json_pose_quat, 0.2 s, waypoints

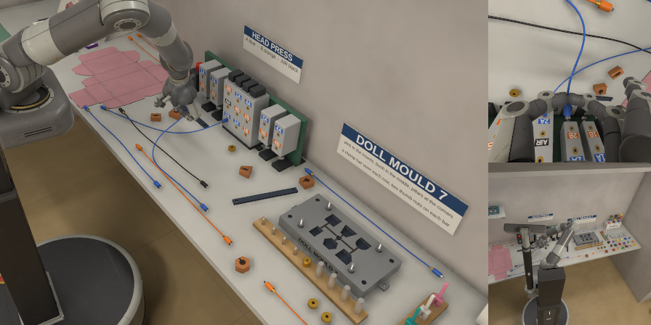R 542 24 125, 16 22 -96, -32 93 16, 0, tips 0 -14 158, 30 103 173, 0 6 161, -30 102 172. Base. Camera -28 -1224 1107, 42 62 -66, 86 -51 6
{"arm": {"position": [0.542, 0.024, 0.125], "rotation": [0.099, -0.156, 0.978, 0.096], "gripper": 0.000, "thumb": [0.000, -0.014, 0.158], "index": [0.030, 0.103, 0.173], "middle": [0.000, 0.006, 0.161], "ring": [-0.030, 0.102, 0.172]}, "base": [0.000, 0.000, 0.000]}

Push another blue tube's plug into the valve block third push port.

{"arm": {"position": [0.582, -0.020, 0.119], "rotation": [0.106, -0.122, 0.983, 0.091], "thumb": [0.000, -0.002, 0.151], "index": [0.030, 0.098, 0.175], "middle": [0.000, -0.013, 0.148], "ring": [-0.030, 0.095, 0.176]}}
